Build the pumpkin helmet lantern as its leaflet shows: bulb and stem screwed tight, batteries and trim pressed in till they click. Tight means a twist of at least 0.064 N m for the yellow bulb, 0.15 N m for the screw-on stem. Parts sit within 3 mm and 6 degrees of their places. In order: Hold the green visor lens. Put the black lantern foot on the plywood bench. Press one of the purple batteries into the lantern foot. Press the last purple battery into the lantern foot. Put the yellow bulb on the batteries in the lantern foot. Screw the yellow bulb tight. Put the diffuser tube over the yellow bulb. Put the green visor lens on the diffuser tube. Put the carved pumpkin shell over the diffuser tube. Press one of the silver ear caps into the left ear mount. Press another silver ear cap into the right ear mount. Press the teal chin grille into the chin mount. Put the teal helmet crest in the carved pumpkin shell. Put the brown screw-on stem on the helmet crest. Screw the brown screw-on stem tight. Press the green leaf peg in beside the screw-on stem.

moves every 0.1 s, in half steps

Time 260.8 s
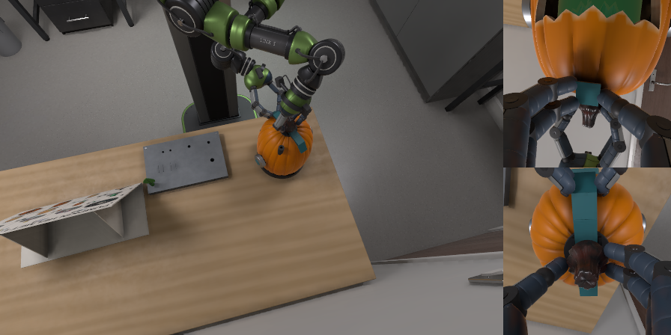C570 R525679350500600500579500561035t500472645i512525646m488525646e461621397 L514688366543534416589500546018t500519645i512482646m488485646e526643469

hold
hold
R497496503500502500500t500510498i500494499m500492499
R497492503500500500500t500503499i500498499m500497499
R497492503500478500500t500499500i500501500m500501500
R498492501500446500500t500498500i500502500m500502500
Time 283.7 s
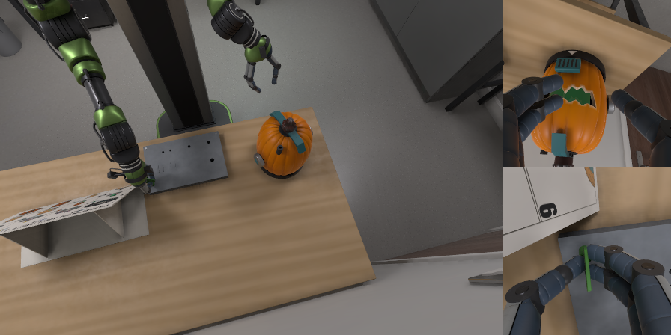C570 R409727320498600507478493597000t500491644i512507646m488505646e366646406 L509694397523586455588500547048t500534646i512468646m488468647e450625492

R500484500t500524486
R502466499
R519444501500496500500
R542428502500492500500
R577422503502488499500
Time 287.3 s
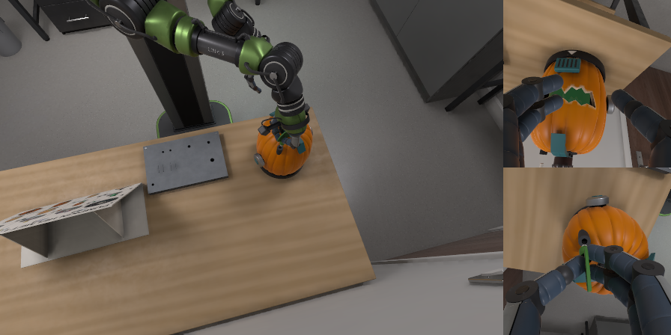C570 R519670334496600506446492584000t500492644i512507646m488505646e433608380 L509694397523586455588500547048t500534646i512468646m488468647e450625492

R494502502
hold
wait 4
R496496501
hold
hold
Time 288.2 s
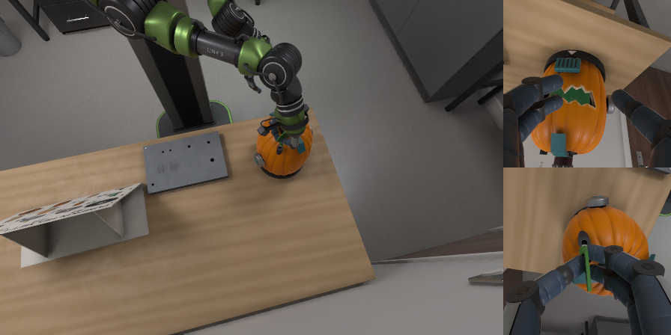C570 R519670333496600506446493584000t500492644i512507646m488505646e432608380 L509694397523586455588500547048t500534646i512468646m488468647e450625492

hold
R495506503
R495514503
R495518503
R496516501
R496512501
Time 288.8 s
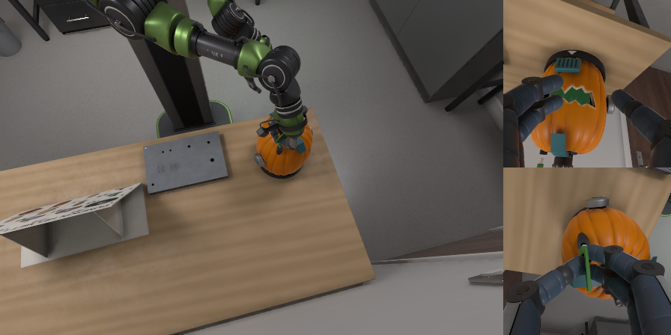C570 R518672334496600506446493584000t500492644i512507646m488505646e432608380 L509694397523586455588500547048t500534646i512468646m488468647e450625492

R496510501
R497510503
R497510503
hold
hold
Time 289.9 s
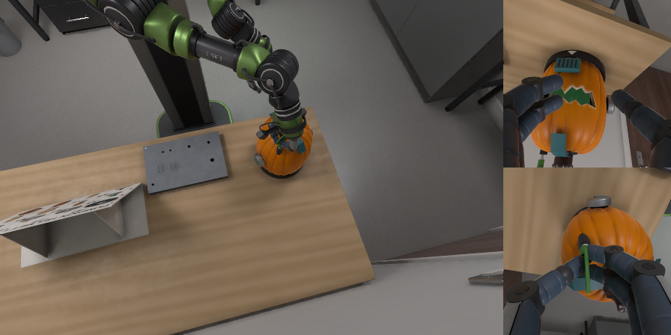C570 R518674333497600506445493583000t500492644i512507645m488505646e432609380 L509694397523586455588500547048t500534646i512468646m488468647e450625492

R494520500
R494524502502498499500
R494526502
hold
R492522502t500522487m500481490
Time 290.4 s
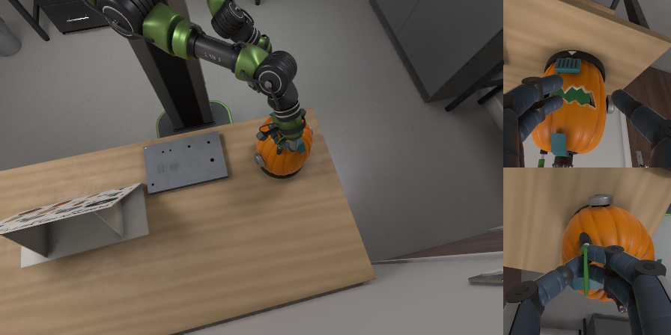C570 R519675333499600507444494583000t500492644i512506644m488505646e432608380 L509694398523586455588500547048t500534646i512468646m488468647e450625492

R490518503
R490514503
R490512503
hold
hold
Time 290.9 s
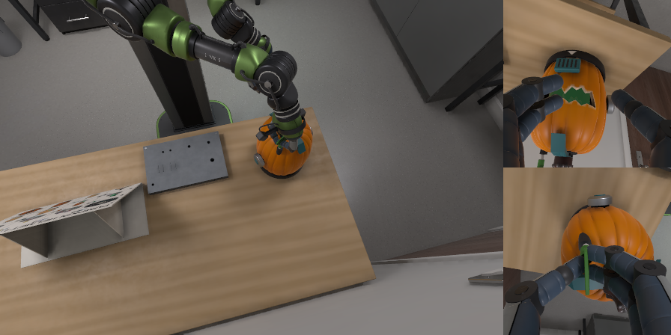C570 R519675333498600507444493583000t500492643i512507645m488505646e432609380 L509694397523586455588500547048t500534646i512468646m488468647e450626492

hold
hold
R492506502
R492500502
R494496502
R494492502
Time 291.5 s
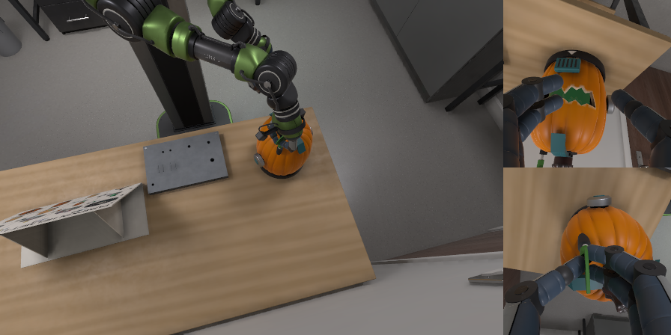C570 R518674333498600507444493583000t500492643i512507645m488505646e431610380 L509694397523586455588500547048t500534646i512468646m488468647e450626492

R497492503
R499494502
hold
hold
hold
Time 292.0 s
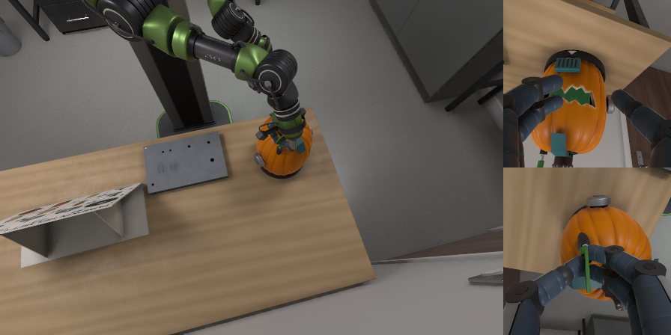C570 R518674333498600507444493583000t500492643i512507645m488505646e431610380 L509694397523586455588500547048t500534646i512468646m488468647e450625492

hold
R498498501
R500498500
R500500500
R501502502
R499506502
R499506502
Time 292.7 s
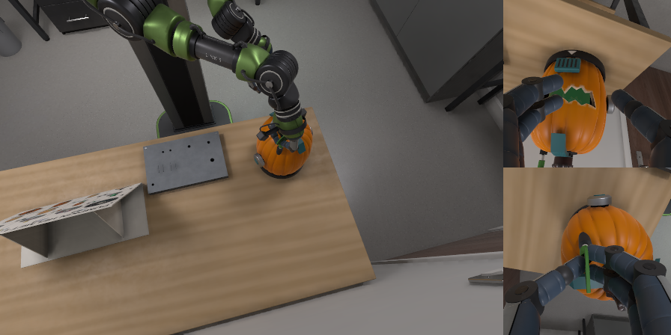C570 R519674333498600508444492583000t500492643i512507645m488505646e432609380 L509694397523586455588500547048t500534646i512468646m488468647e450625492

hold
hold
hold
R496504501
R496508501
R496512501
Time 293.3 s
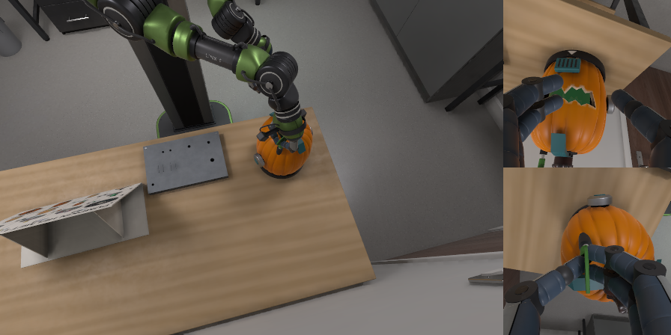C570 R519675333498600507444493583000t500492643i512507645m488505646e432608380 L509694397523586455588500547048t500534646i512468646m488468647e450625492

R496516501
R497520503
R497522503
hold
R494516502
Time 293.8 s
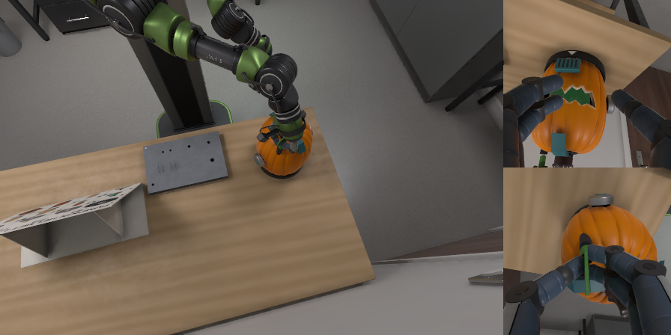C570 R519676333498600507444493583000t500492643i512507645m488505646e433607379 L509694397523586455588500547048t500534646i512468646m488468647e450625492

R494510502
R494502502
hold
hold
hold
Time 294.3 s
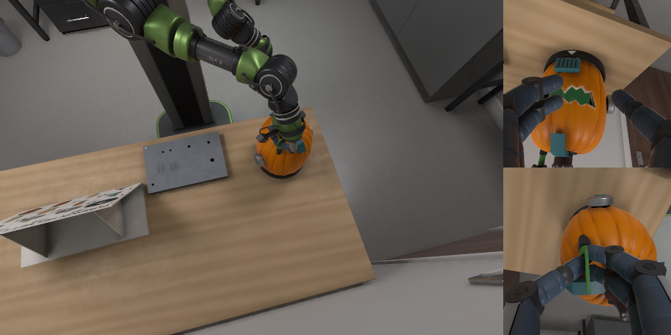C570 R519677333498600507444493583000t500492643i512507645m488505646e432608380 L509694397523586455588500547048t500534646i512468646m488468647e450626492

hold
Rt500517492i500486494m500486494
Rt500506497i500495498m500495498
Rt500499500i500501500m500501500
R498500501t500498500i500502500m500502500
Rt500497500i500503500m500503500
Rt500496500i500504500m500504500
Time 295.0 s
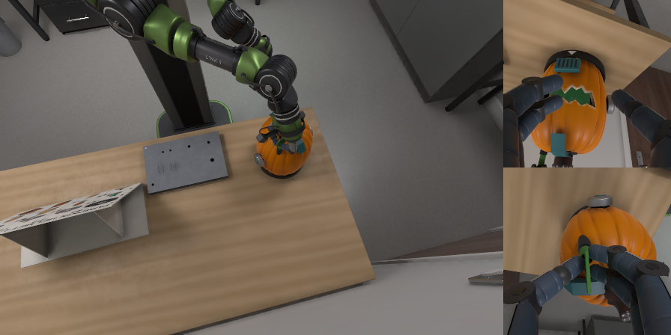C570 R519677333498600508444492583003t500489644i512510645m488508646e432608380 L509694397523586455588500547048t500534646i512468646m488468647e450625492

Rt500485501i500514501m500517500
Rt500484501i500516501m500519500
Rt500487501i500514501m500516500
hold
hold
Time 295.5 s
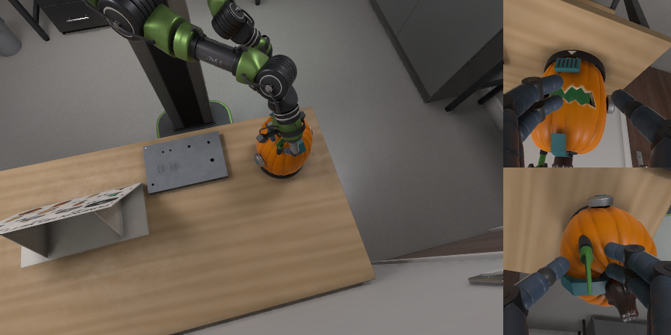C570 R519677333498600507444493583036t500473645i512526647m488527646e432608380 L509694397523586455588500547048t500534646i512468646m488468647e450625492

Rt500499500
Ri500501500
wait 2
R497496503
R497494503
R497480503
R496460501
R496426501
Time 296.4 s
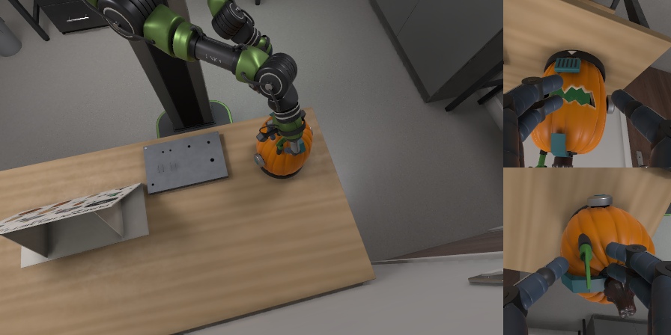C570 R519675333498600507444493583038t500472645i512527647m488527646e432609380 L509694397523586455588500547048t500534646i512468646m488468647e450625492

R488404501
R454416499501500502500
R413444498
R374476500
R352494503500500500500
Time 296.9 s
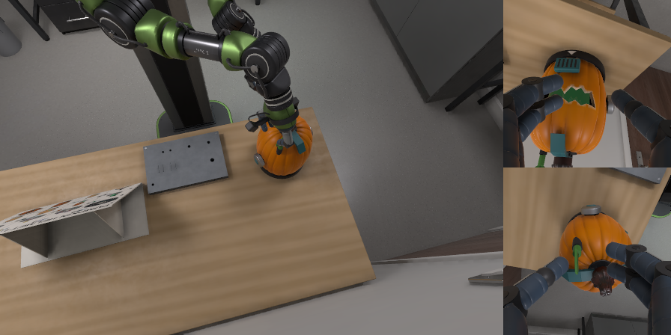C570 R510662333498600507444493583038t500472645i512527647m488527646e424618381 L509694397523586455588500547048t500534646i512468646m488468647e450625492

R343504510
R343508516
R357508521
R377504522
R416502518
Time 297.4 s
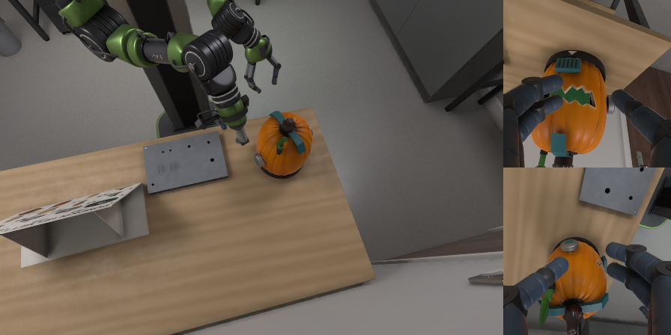C570 R483663335499600507444493583038t500472645i512527647m488527646e403634388 L509694397523586455588500547048t500534646i512468646m488468647e450625492

hold
hold
hold
hold
hold
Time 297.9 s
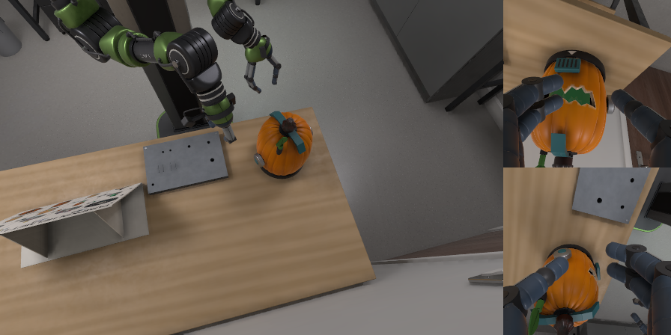C570 R477663336498600507444493583038t500472645i512527647m488527646e399636389 L509694397523586455588500547048t500534646i512468646m488468647e450625492

hold
hold
hold
hold
hold
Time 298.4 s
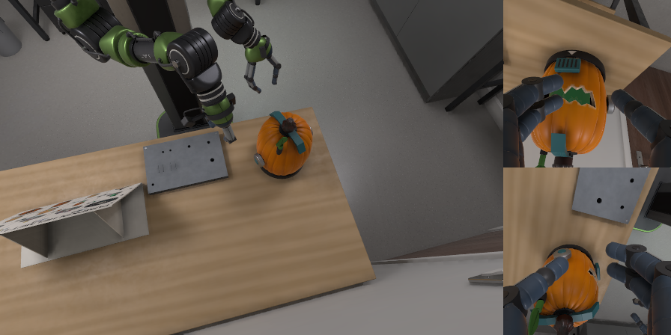C570 R477663336498600507444493583038t500472645i512527647m488527646e399636389 L509694397523586455588500547048t500534646i512468646m488468647e450625492

hold
hold
hold
hold
hold
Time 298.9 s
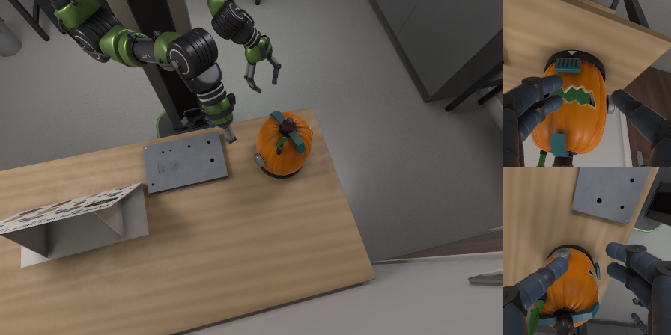C570 R477663336498600507444493583038t500472645i512527647m488527646e399636389 L509694397523586455588500547048t500534646i512468646m488468647e450625492

done
